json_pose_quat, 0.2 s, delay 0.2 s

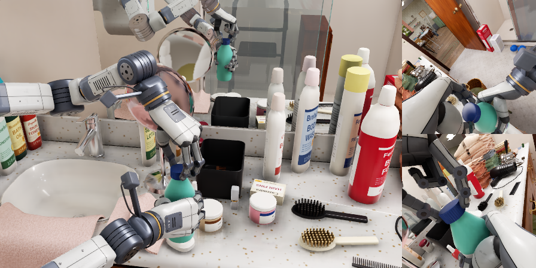R 475 292 157, -21 91 -37, 97 23 1, 34, tips 16 25 121, 21 83 127, 5 64 125, -12 76 121, -28 82 109. L 482 265 251, 1 0 -100, -90 44 -1, 27, tips 4 -25 123, 25 -65 125, 7 -69 125, -10 -43 56, -22 -42 51. Camera 634 -405 716, -13 86 -49, 99 15 0
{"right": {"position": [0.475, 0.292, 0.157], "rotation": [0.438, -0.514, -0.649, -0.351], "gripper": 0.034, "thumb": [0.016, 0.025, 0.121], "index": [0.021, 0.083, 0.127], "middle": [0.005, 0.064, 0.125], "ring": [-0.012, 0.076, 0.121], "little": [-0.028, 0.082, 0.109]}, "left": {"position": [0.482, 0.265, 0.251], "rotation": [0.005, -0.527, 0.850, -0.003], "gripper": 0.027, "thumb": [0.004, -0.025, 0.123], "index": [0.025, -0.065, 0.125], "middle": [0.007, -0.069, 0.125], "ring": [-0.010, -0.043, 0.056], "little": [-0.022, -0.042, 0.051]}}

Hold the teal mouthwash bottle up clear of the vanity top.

{"right": {"position": [0.478, 0.291, 0.156], "rotation": [0.437, -0.517, -0.646, -0.351], "gripper": 0.019, "thumb": [0.018, 0.057, 0.111], "index": [0.020, 0.075, 0.128], "middle": [0.005, 0.047, 0.117], "little": [-0.027, 0.077, 0.109]}, "left": {"position": [0.480, 0.266, 0.252], "rotation": [0.005, -0.751, 0.660, -0.001], "gripper": 0.009, "thumb": [0.027, -0.071, 0.100], "index": [0.021, -0.043, 0.115], "middle": [0.005, -0.044, 0.113], "ring": [-0.011, -0.043, 0.055], "little": [-0.021, -0.041, 0.052]}}
